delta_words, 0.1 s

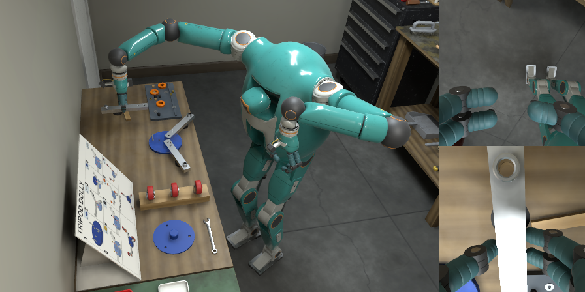R -354 1082 1467, 0 100 -1, -23 1 97, 22, tips 0 -20 145, 12 19 146, -12 19 146. L 257 974 1027, 0 100 0, -62 0 79, 26, tips 0 23 129, 12 -21 131, -12 -21 131. Base. Camera 1187, 3 66 75, 100 -5 0

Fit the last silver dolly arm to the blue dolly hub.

R right 36 down 1 near 41 cw 7 close 15t500518493i500487495m500486495 L right 0 close 1t500501500i500500500m500500500 B500500500
